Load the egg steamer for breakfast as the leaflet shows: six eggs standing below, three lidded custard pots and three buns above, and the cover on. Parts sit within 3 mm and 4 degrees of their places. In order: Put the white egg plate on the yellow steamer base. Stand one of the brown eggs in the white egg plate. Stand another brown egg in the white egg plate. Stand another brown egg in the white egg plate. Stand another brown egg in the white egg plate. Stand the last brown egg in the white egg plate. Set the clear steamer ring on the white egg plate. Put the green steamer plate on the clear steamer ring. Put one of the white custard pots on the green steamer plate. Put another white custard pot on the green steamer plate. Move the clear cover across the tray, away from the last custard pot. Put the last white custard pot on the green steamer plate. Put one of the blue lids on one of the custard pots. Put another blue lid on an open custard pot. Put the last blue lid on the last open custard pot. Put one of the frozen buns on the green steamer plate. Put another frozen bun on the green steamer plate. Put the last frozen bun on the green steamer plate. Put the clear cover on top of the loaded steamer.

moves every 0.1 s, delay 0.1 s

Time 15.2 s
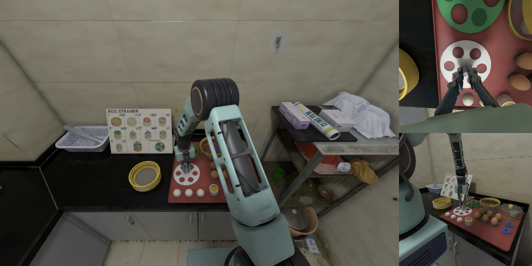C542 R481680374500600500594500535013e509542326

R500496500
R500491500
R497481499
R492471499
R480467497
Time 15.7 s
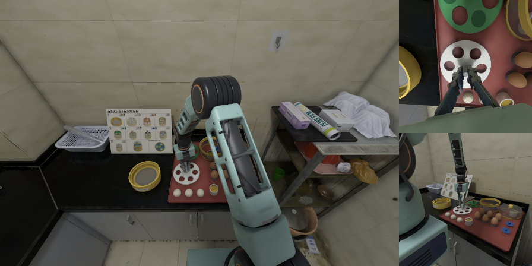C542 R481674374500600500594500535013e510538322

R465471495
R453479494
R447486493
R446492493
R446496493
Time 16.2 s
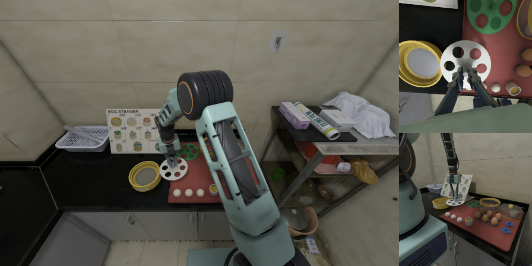C542 R458662370500600500594500535013e499538317

R446500493
R446503493
R453505493
R463507495
R473506497
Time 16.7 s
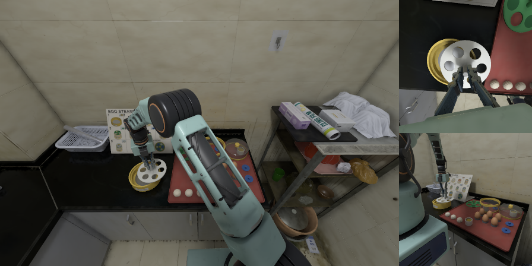C542 R431663367501600499594500535013e484549316

R483505498
R491503499
hold
R499500500
hold
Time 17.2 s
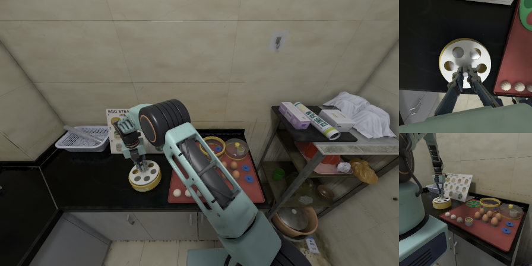C542 R424665366500600500594500535013e481552316

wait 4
R499504500
R499508500
R499510500
R499508500501500500500
R500507500
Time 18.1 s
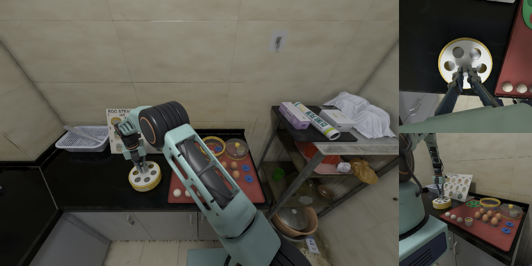C542 R423668366500600500594500535013e480554316

R501506500
R501504500
hold
hold
R500501500500500500513
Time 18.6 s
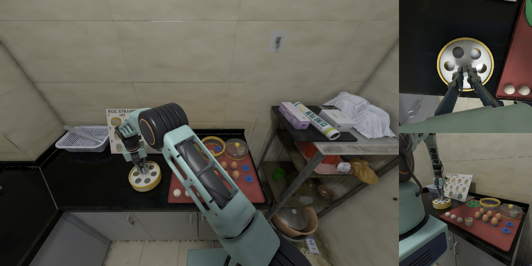C542 R423670366500600500594500535013e480554316

hold
hold
hold
R500498500
R500494500
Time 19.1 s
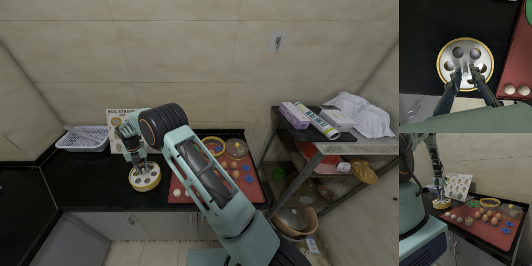C542 R424670366500600500594500535026e480554316

R500487500
R500478500
R502472500
R510472500
R521477500499499500527
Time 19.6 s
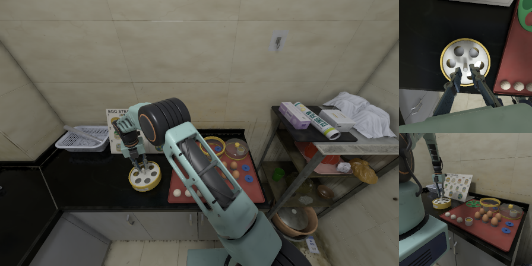C542 R424661366500600501594500535026e482549315

R537486501499497500500
R550494502500496499500
R554500501500495499500
R555503501500494500500
R555505501500495500500
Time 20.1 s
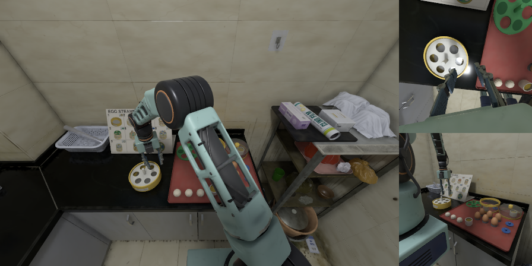C542 R448655366500600501591500542053e499534313

R555506501499495499500
R556508501499494499500
R555508501500494499500
R556508501500495499500
R554509501499495500500
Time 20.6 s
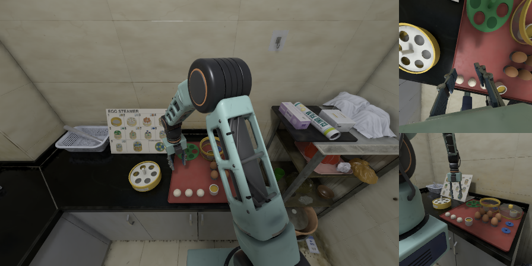C542 R478659367500600501586500551053e514528314

R553510502500495500500
R555511501500495499500
R554510500500495499500
R552510501500494499500
R543509501500495500500
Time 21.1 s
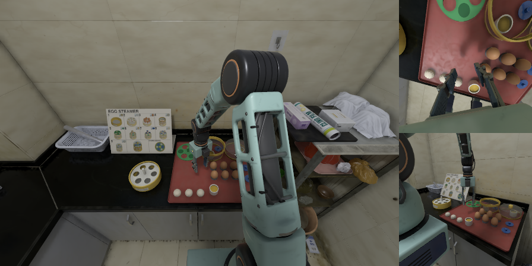C542 R508665368500600501581500559053e529527316

R534508501500495500500
R523506500
R512503500500498499500
R506501500
hold
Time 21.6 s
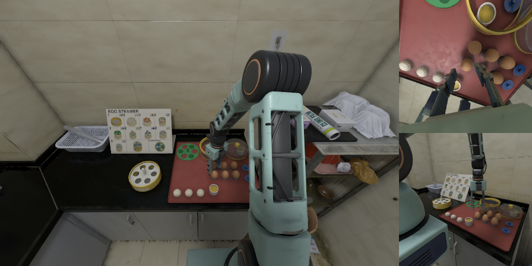C542 R522668368500600501576500565053e536527317

R501500501
hold
hold
hold
hold
R500507500
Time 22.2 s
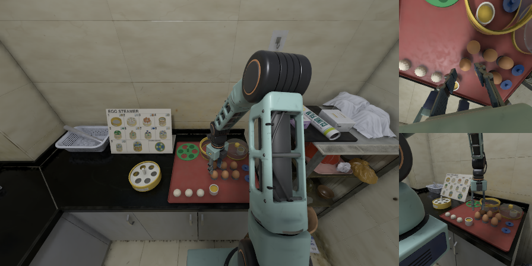C542 R522668368500600501576499565053e536528317

R501515500
R501523500
R500526500
R500521500
R500513500
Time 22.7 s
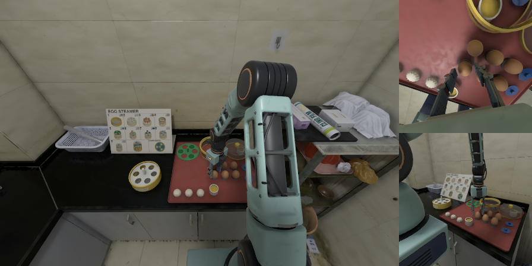C542 R522679368500600500576500565053e535534323

hold
R500501500
hold
hold
R500500500500500500485
hold
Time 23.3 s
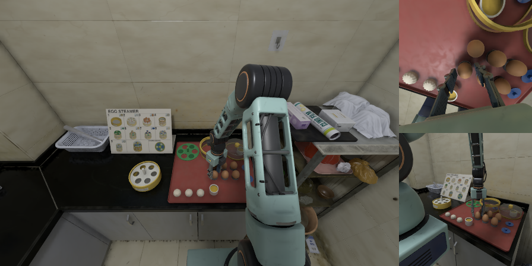C542 R522680368500600501576499565051e534535324

hold
hold
hold
R501500501500500500496
R501498501
R501492501
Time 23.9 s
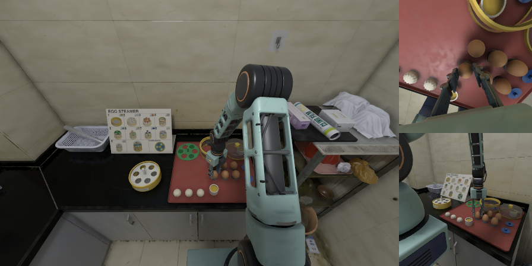C542 R522680368500600500576500565041e535535324

R500483500
R500473499
R493470498
R481473498
R467479496
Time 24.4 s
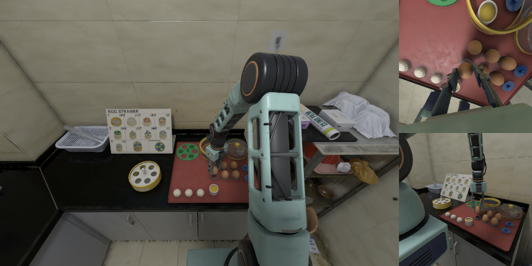C542 R519667368500600501576500565041e534527316

R457484495
R451487494
R449490493
R448492492
R449493493
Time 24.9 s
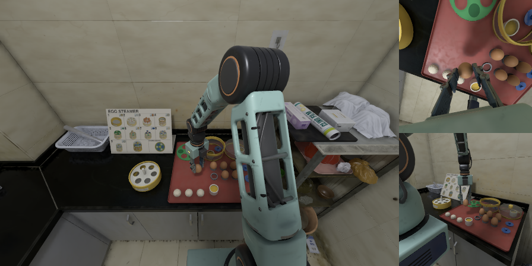C542 R493660364500600501576499565041e521525312

R449495493
R449496493
R449496493
R449496493
R448498493
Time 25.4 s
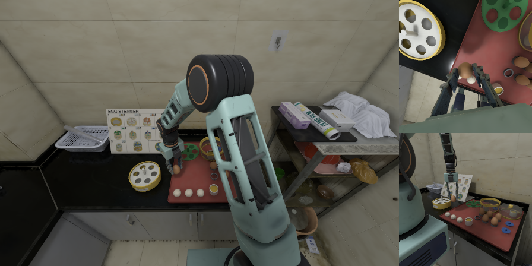C542 R464658360500600500576500565041e507528311

R449499493
R450500493
R452501494
R456502494
R464504495
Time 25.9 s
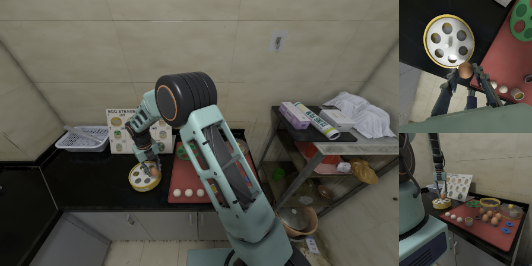C542 R438658356501600500576500565041e492536311

R475504496
R486505498
R494504499
R497502500
hold
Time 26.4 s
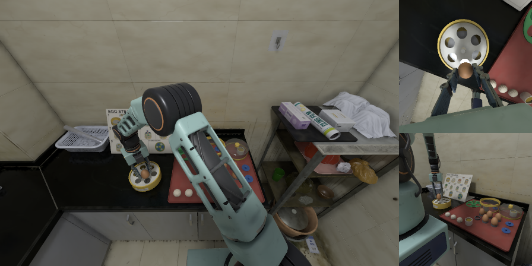C542 R430660355500600500576500565041e488540311

hold
hold
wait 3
R500505500
R500511500e499506505
R499518500e497510507
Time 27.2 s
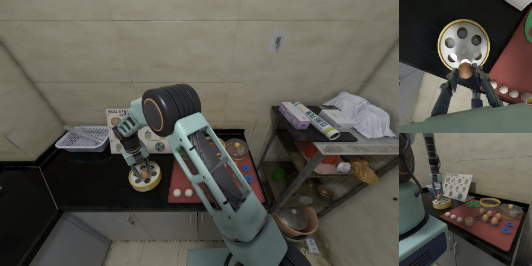C542 R430662355500600500576500565041e487540312

R500521500
R500519500
R500513500
R501508500
R500506500
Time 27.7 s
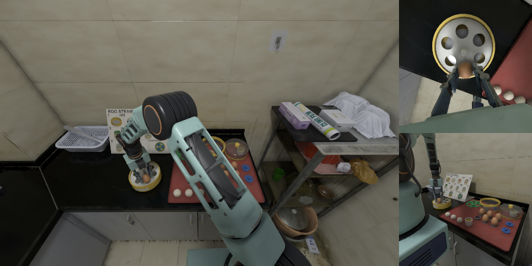C542 R430671355500600500576500565041e485546314

hold
R500501500
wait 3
R500500500
hold
R500500500500500500510
R500500500500500500505
hold
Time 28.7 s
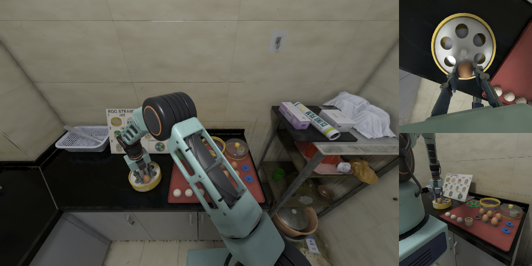C542 R430672355500600500576500565042e485546315

hold
hold
hold
hold
hold
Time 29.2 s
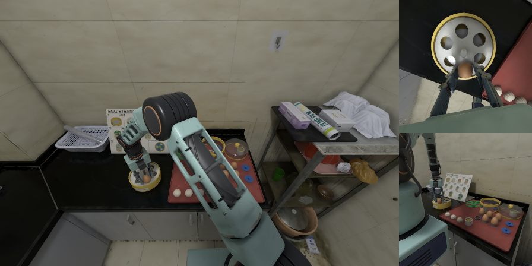C542 R430672355500600500576500565046e485546315

R500499500
R500494500
R500488500
R500478500
R501471500
R507470502
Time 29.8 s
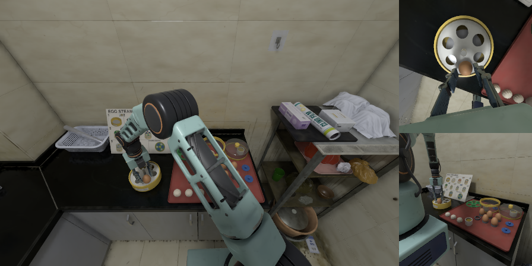C542 R430666355500600500576500565046e487543313

R516474505500500499507
R531482510
R545491514
R551498516
R552501517
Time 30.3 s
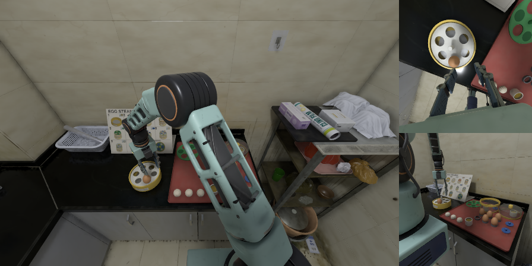C541 R443655359500600501576499565053e496534311

R553503516
R554504517
R553506517
R551507516
R551508516
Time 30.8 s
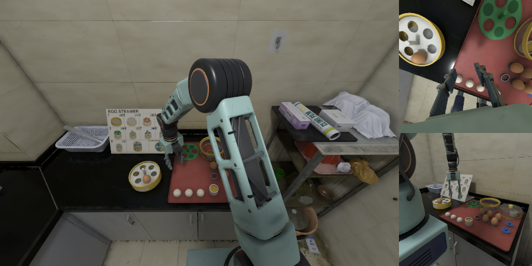C542 R474657369500600501576499565053e514529315

R553508516499500500500
R553509517
R552510516
R550510515
R548510515
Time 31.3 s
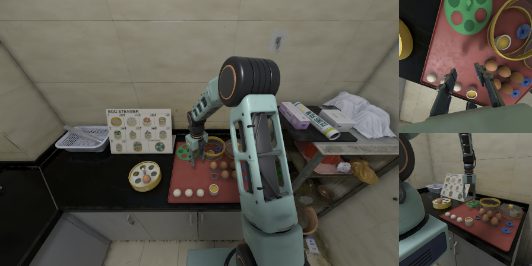C542 R503662378500600500576500565053e529531320

R541509513
R532507511
R522505507
R512503503
R505501502
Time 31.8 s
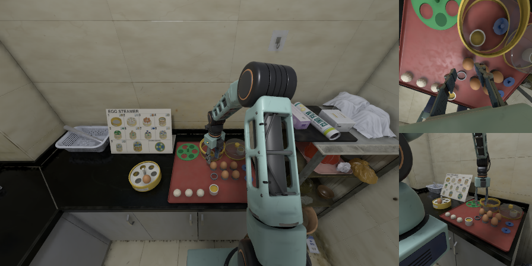C542 R521666384500600500576500565053e536534323

hold
R501500501
hold
hold
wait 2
R500505500
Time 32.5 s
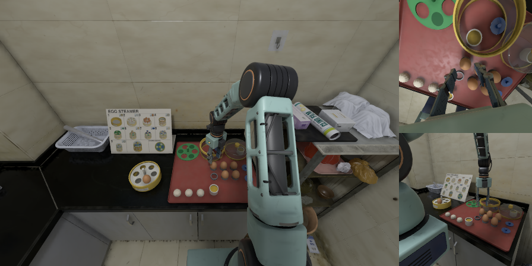C542 R522666384500600500576500565053e536534323

R500510500
R500518500
R500524500
R500524500
R501521499
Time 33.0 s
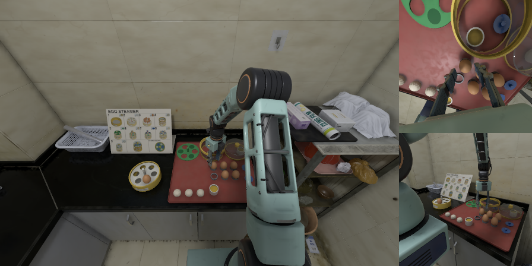C542 R522675384500600500576500565053e536540328

R501514500
R500508500
R499504500
hold
hold
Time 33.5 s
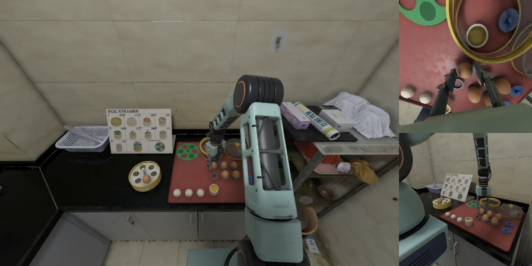C542 R522680384500600500576500565053e536543330

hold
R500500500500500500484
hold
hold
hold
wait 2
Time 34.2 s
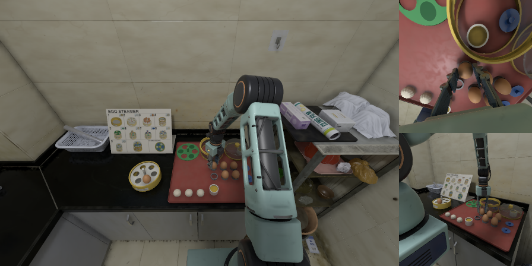C542 R522680384500600500576500565041e536543330

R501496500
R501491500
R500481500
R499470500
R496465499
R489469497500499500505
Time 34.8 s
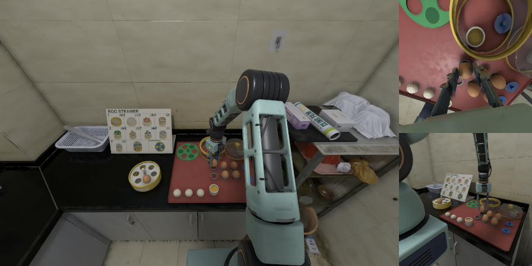C542 R522670384500600501576500565042e536535324

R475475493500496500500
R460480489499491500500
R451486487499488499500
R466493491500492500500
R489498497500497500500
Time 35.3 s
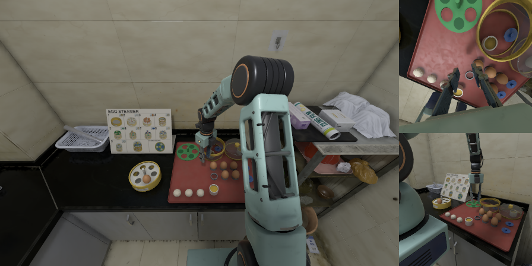C542 R506659380500600500568500574037e529530319

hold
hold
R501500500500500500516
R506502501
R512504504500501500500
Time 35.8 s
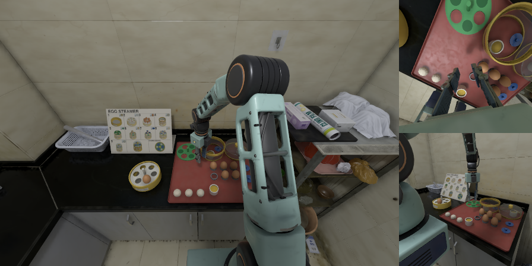C542 R504659379501600500566499576040e529530319

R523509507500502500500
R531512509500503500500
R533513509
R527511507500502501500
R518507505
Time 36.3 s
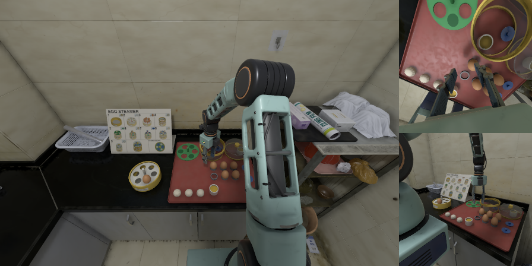C542 R516664383501600500568500573053e534533322

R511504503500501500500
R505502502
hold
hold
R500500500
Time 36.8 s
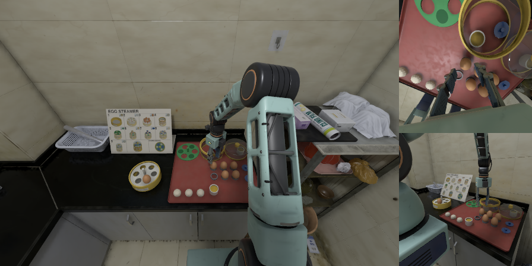C542 R522666384500600500569500572053e537534323

R500500500500501500500
hold
hold
R500505500
R500510500
R501518500
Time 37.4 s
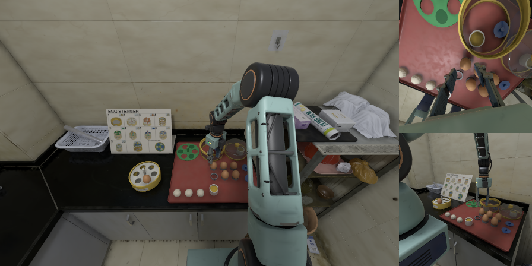C542 R522667384500600500570500571053e537536325

R501524499
R500524500
R500521500
R500514500
R500508500
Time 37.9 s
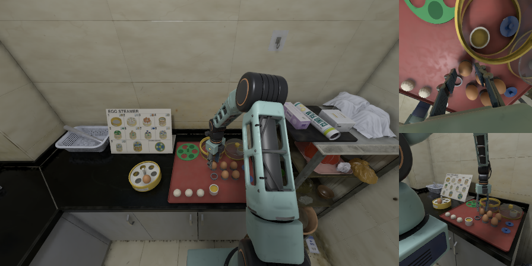C542 R522679384500600499570500571053e537542330

R500504500
hold
hold
hold
R500500500500500500484
hold
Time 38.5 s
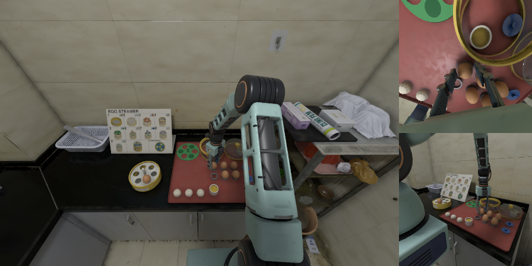C542 R522680384500600500570500571053e536543330

hold
hold
hold
hold
R500497500
R500491500
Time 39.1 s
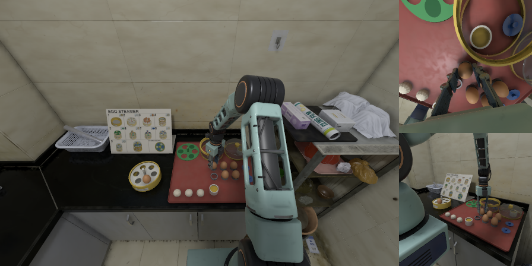C542 R522680384500600500570500571041e536543330

R499482500
R499472500
R497467499500499500500
R493468498
R483472496500496500500
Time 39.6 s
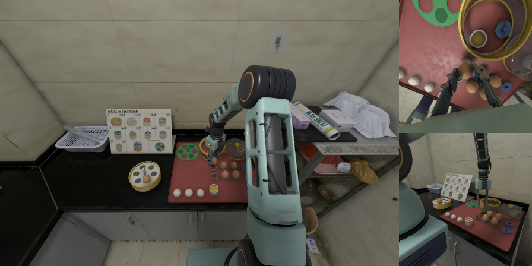C542 R520665384500600501569500572041e536534323

R470480494499491500500
R460485492499487499500
R457489492500484499500
R457491491500483500500
R458492491500483501500
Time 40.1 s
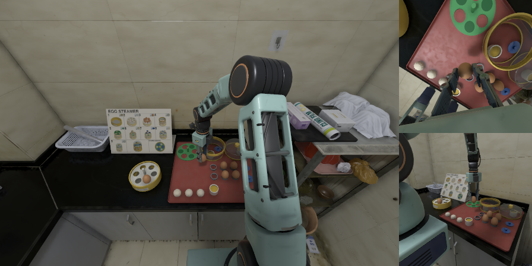C542 R500657380501600500550500587041e529530319

R456493491500482501500
R456494491500482501500
R456495491500482500500
R457496491500483500500
R455497491500483500500
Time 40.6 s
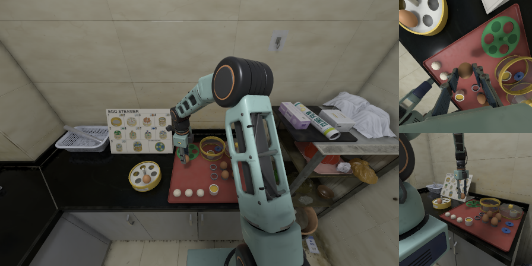C542 R476654374500600500518500598041e520531319

R457498491500483501500
R457498491500482501500
R456498491500482500500
R456499491500483500500
R457501491500483500500
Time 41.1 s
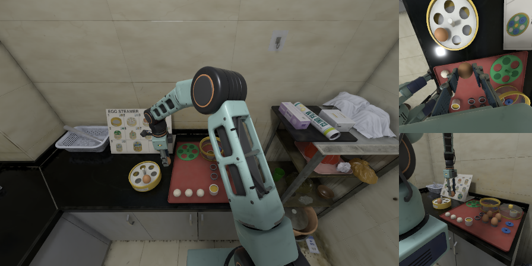C542 R452653370501600500484500599041e509537321

R461502492500483501500
R467504494501483501500
R475504495500486501500
R485505497500491500500
R494504498500496501500
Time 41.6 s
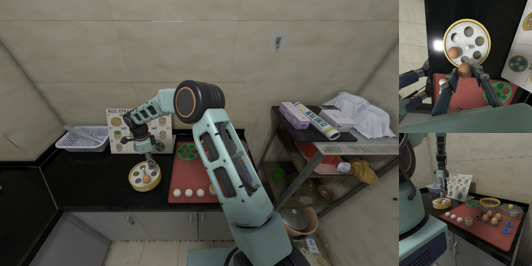C542 R436655366501600500459500591041e500544323

R498502499500498501500
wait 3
R500500500
hold
hold
R500507501497500499500
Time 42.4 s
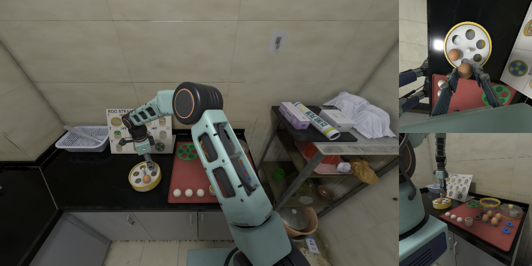C542 R436656366500600500457500590041e500544323

R500515501495500499500
R500525501494500499500
R500529500495500500500
R500526500
R500519500
